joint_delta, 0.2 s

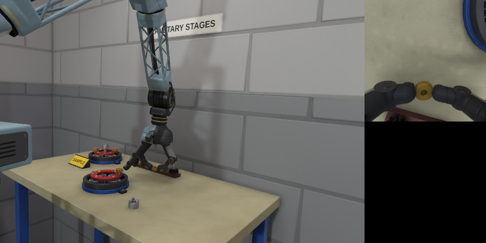R joints 34 47 23 106 -25 33 -87, 681 -166 47, 1 6 -100, 0 100 6, 19, tips 0 -24 158, 30 103 173, 0 19 160, -30 100 175. Torso joints 582. Base. Camera -239 -569 348, 94 31 -11, 32 -95 5

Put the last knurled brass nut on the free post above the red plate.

R493453517553500504498485t500502499i500505496m500494498r500500500 B500500500
